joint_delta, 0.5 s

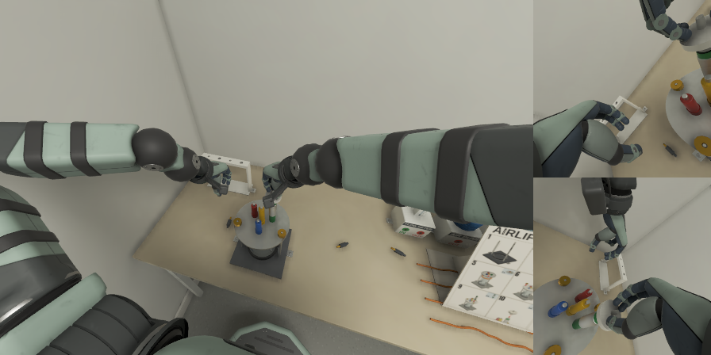R joints 156 -8 40 109 5 -10 -11, 439 93 322, 2 0 -100, 71 71 1, 16, tips 13 25 104, 20 54 105, 5 54 105, -8 34 55. L joints 152 53 38 132 56 9 -21, 449 252 279, 0 1 -100, -100 1 0, 34, tips 13 -16 105, 20 -62 105, 5 -63 105, -8 -34 55. Torso joints 744. Base. Camera 130 24 717, 66 19 -73, 28 -96 0

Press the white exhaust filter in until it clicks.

R488494496501499514498499t500500500i500499500m500499500r500500501 L498500500496498500497501t500501500i500500500m500500500r500500500 B500500500
